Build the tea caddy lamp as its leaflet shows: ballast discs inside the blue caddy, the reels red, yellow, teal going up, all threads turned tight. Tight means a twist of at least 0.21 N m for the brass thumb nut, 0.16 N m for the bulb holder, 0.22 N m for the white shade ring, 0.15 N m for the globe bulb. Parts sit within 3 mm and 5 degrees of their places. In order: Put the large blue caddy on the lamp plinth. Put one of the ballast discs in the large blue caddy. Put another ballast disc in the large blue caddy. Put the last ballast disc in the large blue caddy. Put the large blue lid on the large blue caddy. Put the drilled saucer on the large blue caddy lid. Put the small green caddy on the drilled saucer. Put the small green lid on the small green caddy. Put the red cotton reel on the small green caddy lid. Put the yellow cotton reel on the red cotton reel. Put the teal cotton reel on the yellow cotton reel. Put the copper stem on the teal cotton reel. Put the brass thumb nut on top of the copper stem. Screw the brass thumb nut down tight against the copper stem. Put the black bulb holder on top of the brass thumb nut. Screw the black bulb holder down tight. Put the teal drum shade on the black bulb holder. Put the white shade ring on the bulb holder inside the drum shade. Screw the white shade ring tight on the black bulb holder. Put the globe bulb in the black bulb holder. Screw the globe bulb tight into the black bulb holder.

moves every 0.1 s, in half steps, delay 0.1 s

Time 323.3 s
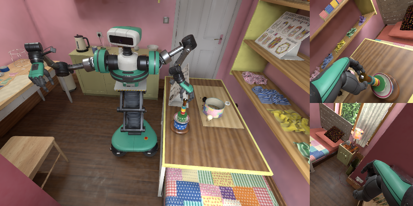C540 R348625429517599501511499401039t515510625i515583626m506544574r490540566l479539559e324638509 L557658449500600501413500550024t516472624i524433625m506433625r490460563l479460557e567590539

L501500502499608503500i499508498r500500497l500500498
L501500502499600503500l500500498
L503498501499598503500m500509497r500499497l500499498
L502500499498596501500e526570511
L502500499498600501500
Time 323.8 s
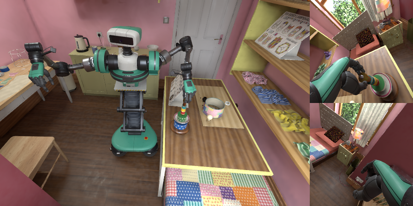C540 R348625429517599501511499401039t515510625i515583626m506544574r490540566l479539559e324638509 L557657449500600501487499599024t516472624i524433625m506432625r490460559l479460553e566599556

L502500499501608502500r500499498l500499498
L504500498503614501500
L503500496501618502500
L502500499500618500500r499499499
L504500498500618500500
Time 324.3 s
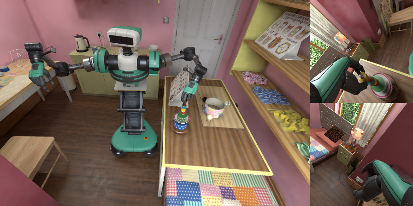C540 R349625429517599501511499401039t515510625i515583626m506544574r490540566l479539559e324638509 L557658449500600500571500570024t516472624i524433625m506433625r490458556l478458551e575616547

L504500498500596500500
L502500499503554501500
L502498499502518499500t498484496r500499500
hold
hold
